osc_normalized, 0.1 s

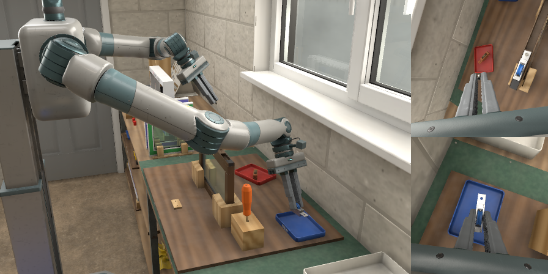R 746 -368 92, 9 -43 -90, -98 -19 -1, 16. L 599 60 355, 52 -17 -84, -79 -46 -40, 8. Base. Camera 122 -1388 782, 27 89 -36, 95 -30 -1

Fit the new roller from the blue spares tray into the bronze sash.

[-0.017, 0.015, 0.045, 0.001, 0.002, 0.111, 1.00, 0.000, 0.000, 0.000, 0.000, 0.000, 0.000, 1.00, 0.000, 0.000, 0.000]
